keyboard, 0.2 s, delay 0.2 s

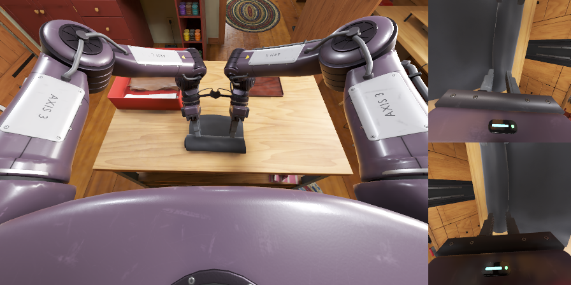R 75 550 332, -14 81 -57, 0 58 82, 26. L -67 553 336, 14 81 -57, 1 -57 -82, 26. Base. Head 0 63. Camera 603, 0 89 46, 100 0 0

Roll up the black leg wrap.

R> r7 s7 i6 z7 L> r7 s7 i6 z7
